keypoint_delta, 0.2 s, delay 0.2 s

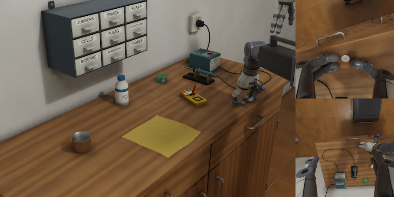R 528 388 1416, 0 100 0, -65 0 -76, 126, tips 0 -75 146, 12 74 147, -12 74 147. L 384 683 1334, -3 98 20, -87 7 -49, 27, tips 0 23 129, 12 -21 130, -12 -21 130. Camera 685, 0 45 90, 100 0 0

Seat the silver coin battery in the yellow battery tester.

R500500500 L500500500507500503492501495t500494500i500504500m500505500
